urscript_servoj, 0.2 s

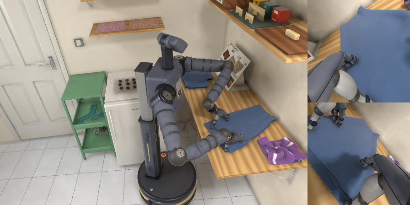R joints 48 57 -66 112 72 -43 -10, 483 -148 20, 7 10 -99, 52 84 12, 96, tips 15 -11 123, 21 106 124, 4 107 125, -13 107 121, -28 103 103. L joints 90 7 -118 117 61 -100 156, 400 42 16, 1 1 -100, -75 -66 -2, 96, tips 17 10 123, 21 -106 124, 5 -107 125, -12 -107 122, -28 -103 103. Torso joints 740. Base. Camera 386 -1218 1103, -28 76 -59, 95 30 -7
servoj([0.8351, 0.9973, -1.1481, 1.9600, 1.2611, -0.7539, -0.1784]) # right
rq_move(0) # right
set_thumb([0.015, -0.011, 0.123]) # right
set_index([0.021, 0.106, 0.124]) # right
set_middle([0.004, 0.107, 0.125]) # right
set_ring([-0.013, 0.107, 0.121]) # right
set_little([-0.028, 0.103, 0.103]) # right
servoj([1.5726, 0.1240, -2.0519, 2.0384, 1.0641, -1.7497, 2.7250]) # left
rq_move(0) # left
set_thumb([0.017, 0.010, 0.123]) # left
set_index([0.021, -0.106, 0.124]) # left
set_middle([0.005, -0.107, 0.125]) # left
set_ring([-0.012, -0.107, 0.122]) # left
set_little([-0.028, -0.103, 0.103]) # left
set_torso([0.740])
set_base([0.000, 0.000, 0.0000])

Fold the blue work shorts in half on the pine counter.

servoj([0.8230, 0.9986, -1.1492, 1.9534, 1.2664, -0.7304, -0.1928]) # right
set_thumb([0.016, -0.008, 0.123]) # right
set_middle([0.004, 0.106, 0.125]) # right
set_ring([-0.013, 0.107, 0.122]) # right
set_little([-0.029, 0.104, 0.103]) # right
servoj([1.5740, 0.1353, -2.0602, 2.0599, 1.0541, -1.7482, 2.7294]) # left
set_thumb([0.016, 0.008, 0.123]) # left
set_middle([0.004, -0.107, 0.125]) # left
set_little([-0.029, -0.104, 0.103]) # left
set_base([0.000, 0.000, -0.0002])
